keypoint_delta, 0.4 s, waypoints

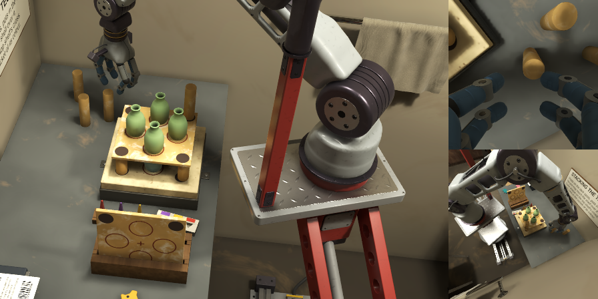R -179 1162 1395, 0 100 0, -79 1 62, 38, tips 19 -27 147, 18 26 147, -18 26 146, -18 -27 147. Base. Camera 2054, 7 70 71, 100 -9 0

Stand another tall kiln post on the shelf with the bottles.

R489512505503501498496500503t500500500i500500500m500499500r500500500 B500500500
